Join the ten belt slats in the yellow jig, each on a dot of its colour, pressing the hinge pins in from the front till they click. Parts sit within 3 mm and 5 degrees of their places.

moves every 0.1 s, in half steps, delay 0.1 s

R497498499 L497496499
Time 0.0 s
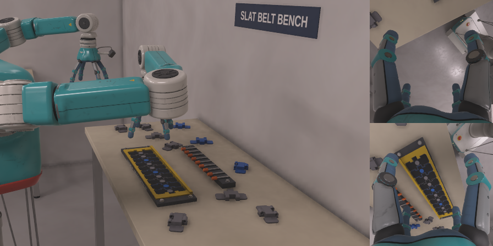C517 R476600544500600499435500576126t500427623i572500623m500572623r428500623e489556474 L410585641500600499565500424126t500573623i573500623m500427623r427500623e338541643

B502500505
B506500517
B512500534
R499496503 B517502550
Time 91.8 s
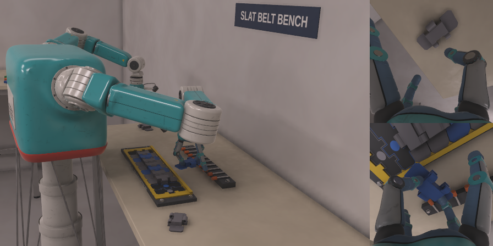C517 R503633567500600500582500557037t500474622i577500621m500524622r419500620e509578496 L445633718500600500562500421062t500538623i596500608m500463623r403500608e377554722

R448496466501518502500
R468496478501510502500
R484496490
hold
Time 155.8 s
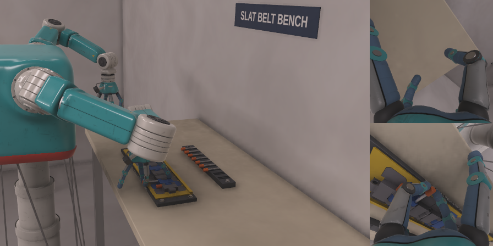C517 R470645553505600502466500594010t500489623i578500622m500512624r419500618e481584481 L418626694500600500406500465062t500537623i597500608m500462623r404500608e355545717

Rt500492500i505500497m500507500r498500499
Rt500492500i508500495m500507500r492500496
Ri510500494r486500492
Ri510500493r488500492
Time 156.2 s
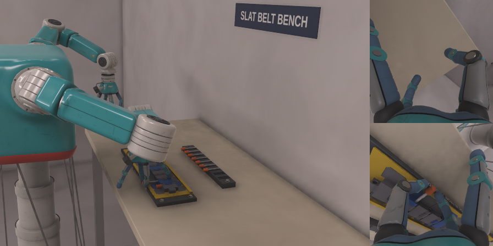C517 R470645552505600502466500594022t500482623i581500619m500517623r416500617e481584481 L418626694500600500406500465062t500537623i597500608m500462623r404500608e355545717

Ri509500493r492500494
R493498498i507500494
R482496491i506500495
R480496483497502499500
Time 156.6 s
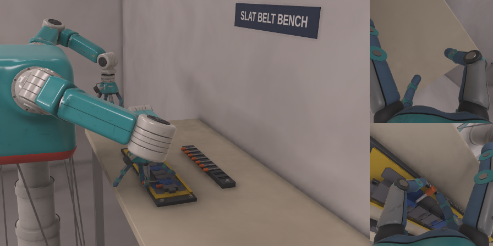C517 R470646552505600502466500594027t500479623i592500612m500520623r404500609e481584481 L418626694500600500406500465062t500537623i597500608m500462623r404500608e355545717

R488494476494508495500
R497494476492512494500
R504494478492514496500i501500499
R509494489495510497500
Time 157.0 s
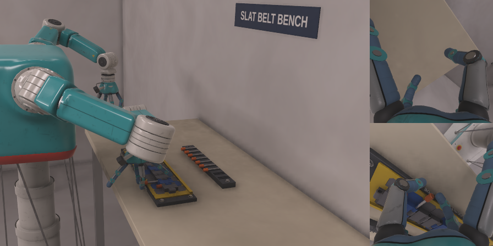C517 R467645548507600498471504596027t500479623i595500609m500520623r403500608e480584479 L418626694500600500406500465062t500537623i597500608m500462623r404500608e355545717

R514496498
R521498506
R526498509
R529498512
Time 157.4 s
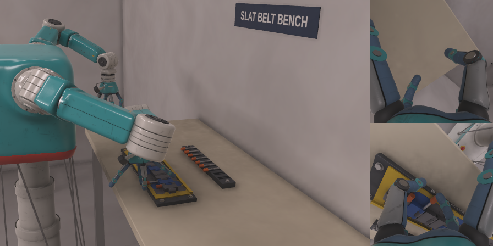C517 R470645547508600495475507597027t500479623i596500608m500520623r403500608e480583479 L418626694500600500406500465062t500537623i597500608m500462623r404500608e355545717

R534496515499502498500m500501500
R536496514
R545496515m500503501
R537498512
